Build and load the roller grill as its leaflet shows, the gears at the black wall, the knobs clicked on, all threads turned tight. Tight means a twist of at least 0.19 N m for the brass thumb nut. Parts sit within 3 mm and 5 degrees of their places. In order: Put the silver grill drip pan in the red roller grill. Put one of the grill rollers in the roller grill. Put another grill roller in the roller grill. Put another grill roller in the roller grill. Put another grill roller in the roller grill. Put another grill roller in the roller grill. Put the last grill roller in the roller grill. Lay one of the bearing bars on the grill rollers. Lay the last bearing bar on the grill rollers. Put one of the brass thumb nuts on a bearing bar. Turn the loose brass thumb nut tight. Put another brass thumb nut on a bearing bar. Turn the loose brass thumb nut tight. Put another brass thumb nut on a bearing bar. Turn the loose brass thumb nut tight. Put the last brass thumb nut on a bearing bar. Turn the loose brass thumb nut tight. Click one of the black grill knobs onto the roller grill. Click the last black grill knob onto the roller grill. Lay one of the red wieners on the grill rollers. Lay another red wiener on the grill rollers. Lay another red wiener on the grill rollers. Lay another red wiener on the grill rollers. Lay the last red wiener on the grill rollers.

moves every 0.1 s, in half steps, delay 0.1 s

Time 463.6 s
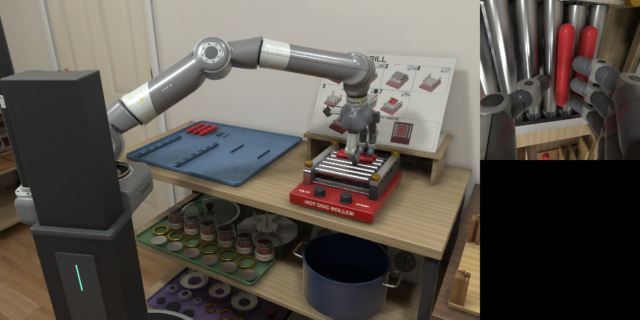C523 R586629550513597519554477581027t500474676i530524678m500525679r470524678e479551547

R496468501
R477454507e480472512
R460450513
R458458513
R469474507
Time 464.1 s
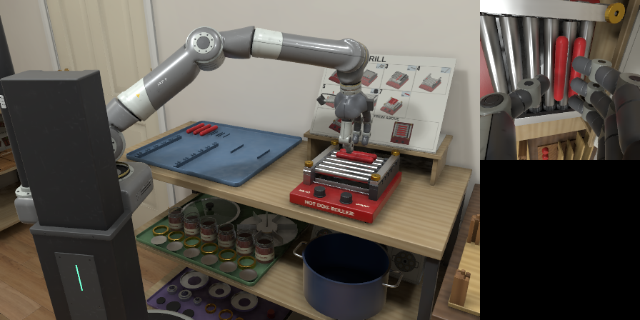C523 R580619552514597519554476581027t500474676i530524678m500525679r470525678e475545549

R486490503
hold
R500500500
hold
R497500503t500502500i500499500m500499500r500499500
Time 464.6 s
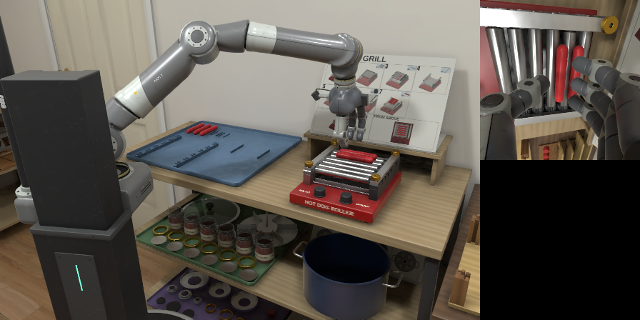C523 R578616553513597519554477581028t500474676i530524678m500525679r470525678e471540551

R487502515500504502500i500498500m500498500r500498500
R473504528498510502500
R456506550498516500500
R437510571496522501500
R424514586497526503500
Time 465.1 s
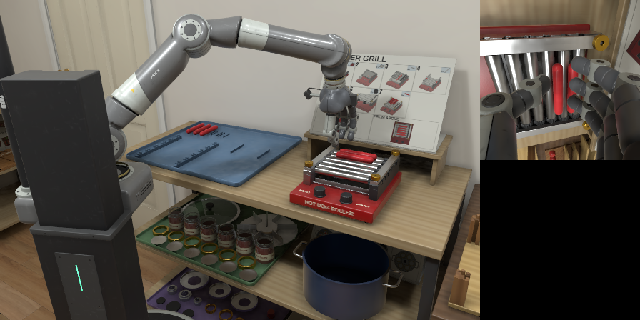C523 R571618561514598517562478576024t500476676i530522678m500523678r470523678e465536556

R418516593497530505500
R416516594495530505500e425480563
R416516596495530505500e425488563
R416516596497530505500e428492556
R416516594497530505500
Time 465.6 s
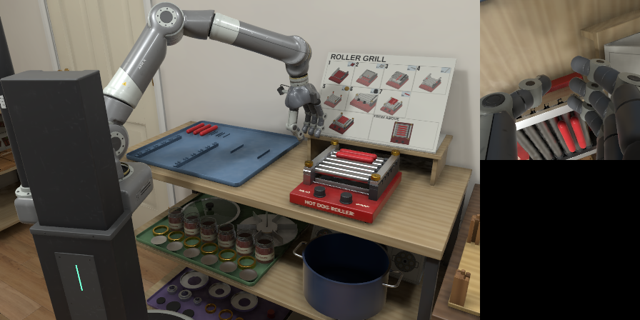C523 R548622587514598510581482556024t500476676i530522678m500523678r470523678e445529572

R416516596497530505500
R416516596497532505500
R416516594497532507500
R416516594497530507500
R418518595499530504500
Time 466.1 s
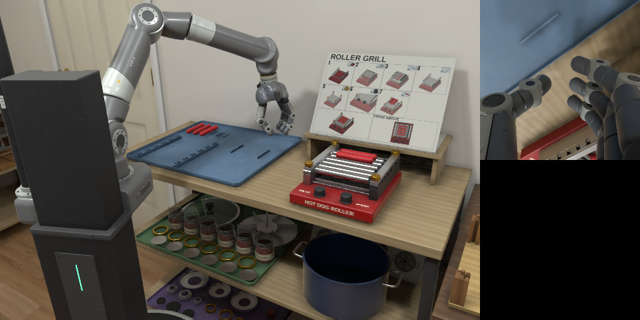C523 R523627616512599503596487527024t500476676i530522678m500523678r470523678e424530588

R418518595499530504500e443528547
R416516594499530506500e446532546
R416516596499530506500
R418516593499530506500
R418518595501530506500
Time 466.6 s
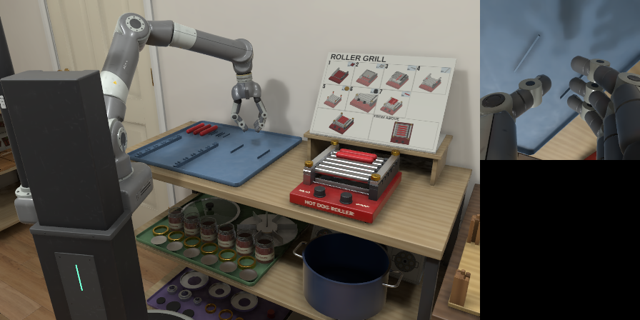C523 R503631640509600500600491501024t500476676i530522678m500523678r470523678e412536598

R418518593501530504500
R416516594501530504500
R416516594501532506500
R418518593503530505500e468548533
R418518593503530505500
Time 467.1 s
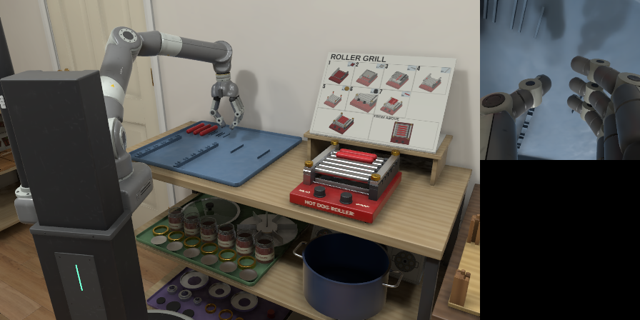C523 R481636667504600498596495471024t500476676i530522678m500523678r470523678e402547608

R418516593503530505500
R426514583503528503500
R436514573503524503500
R454510553503516503500
R472506533503510503500
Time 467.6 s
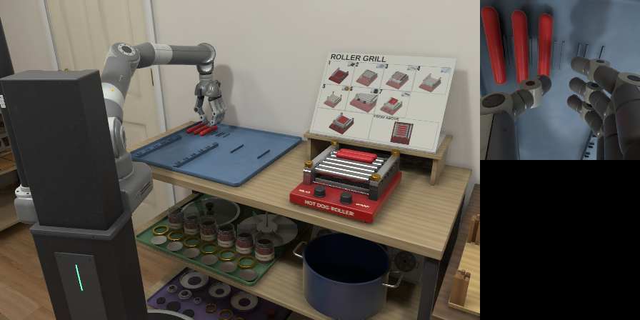C523 R461640690501600499585499448024t500476676i530522678m500523678r470523678e396560615

R489500515502506502500
hold
hold
R500500500
R500502500
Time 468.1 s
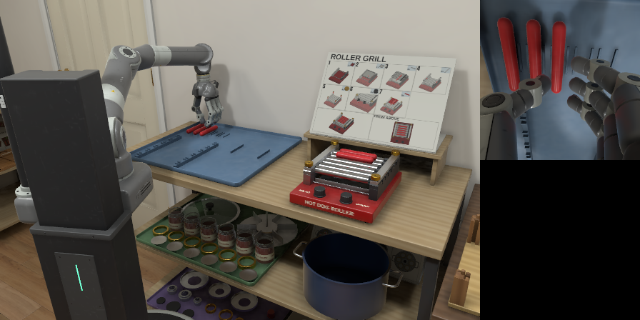C523 R458640693500600500583500444024t500476676i530522678m500523678r470523678e397563616

R500512500
R502524500
R502534502
R502538500
R500534500
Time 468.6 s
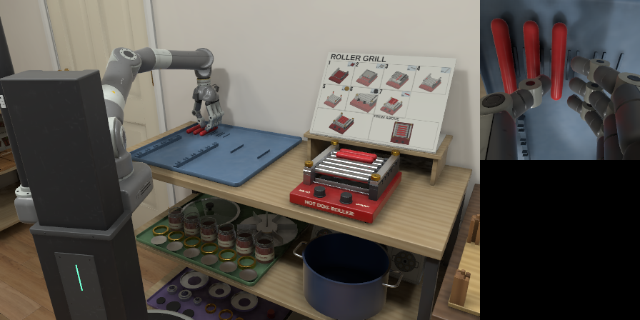C523 R458646693500600500583500445024t500476676i530522678m500523678r470523678e397565617

R500524500
R500512500
Rt500499500
hold
hold
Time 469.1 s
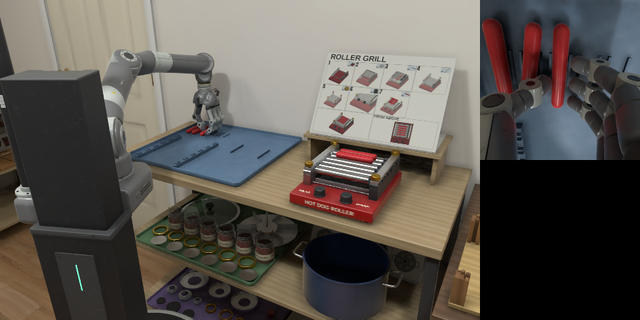C523 R458650693499600500583501445023t500476676i530522678m500523678r470523678e396566618

Rt500505500i500495500m500494500r500494500
hold
Ri500495500m500494500r500494500
Rt500505500i500495500m500494500r500494500
Rt500501500i500499500m500499500r500499500
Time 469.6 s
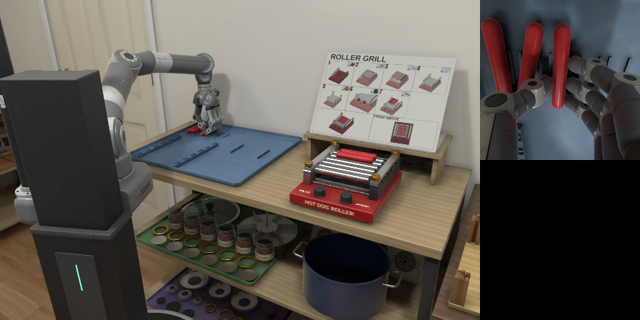C523 R458650693499600500583501445015t500479676i530518678m500518679r470517678e396566618

Rt500504499i500499499m500498499r500498499
R500504500t500507497i500498498m500497498r500498498
Rt500509496i500496498m500496498r500496498
hold
hold
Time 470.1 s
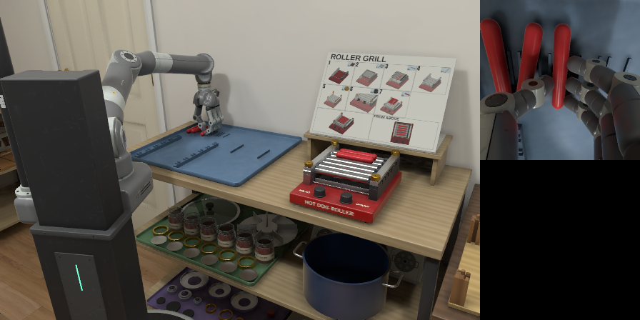C523 R458651693500600500583500445013t500480676i530517678m500517678r470517678e396567618

R502486498500498500500e496500499
R508470490500496500500t500507498
R528462467500490498500
R549464443500484498500
R566472425498478498500
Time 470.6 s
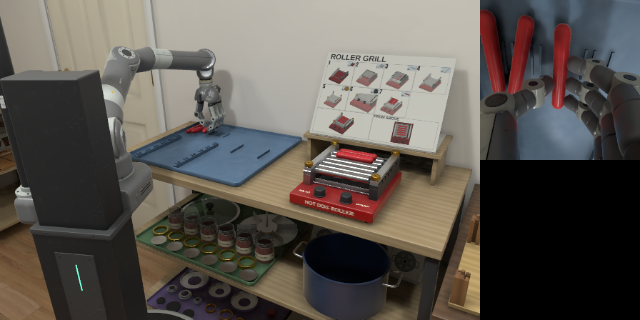C523 R463645688501600500586499449014t500480676i530517678m500517678r470517678e396563616

R576476414497474497500
R579476412497472495500
R577476410499472496500
R577480410499472496500
R579482410497472497500e528464476
